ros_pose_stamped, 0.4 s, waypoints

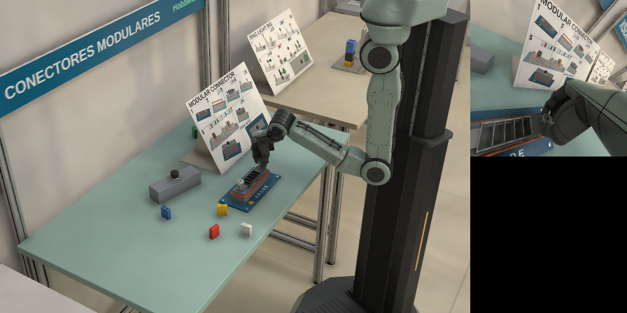R 247 -344 82, 0 0 -100, -27 -96 0, 14, tips 19 39 148, 31 74 149, 8 70 149, -13 51 68. Base. Camera 1389 1144 1335, -47 -69 -55, -82 57 -1
pose: {position: {x: 0.2472, y: -0.3442, z: 0.0822}, orientation: {x: 0.991, y: -0.136, z: 0.002, w: 0.001}}
gripper: {position: 0.0139}
thumb: {thumb_x: 0.0187, thumb_y: 0.0388, thumb_z: 0.1482}
index: {index_x: 0.0311, index_y: 0.0737, index_z: 0.1494}
middle: {middle_x: 0.0084, middle_y: 0.0697, middle_z: 0.1490}
ring: {ring_x: -0.0133, ring_y: 0.0513, ring_z: 0.0677}
base: {forward: 0.0000, left: 0.0000, turn_left: 0.000}

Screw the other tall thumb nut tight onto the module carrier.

pose: {position: {x: 0.2468, y: -0.3438, z: 0.0820}, orientation: {x: 0.991, y: -0.135, z: 0.001, w: 0.001}}
gripper: {position: 0.0002}
thumb: {thumb_x: 0.0247, thumb_y: 0.0725, thumb_z: 0.1347}
index: {index_x: 0.0280, index_y: 0.0574, index_z: 0.1434}
middle: {middle_x: 0.0075, middle_y: 0.0567, middle_z: 0.1428}
ring: {ring_x: -0.0133, ring_y: 0.0505, ring_z: 0.0682}
base: {forward: 0.0002, left: 0.0000, turn_left: 0.000}
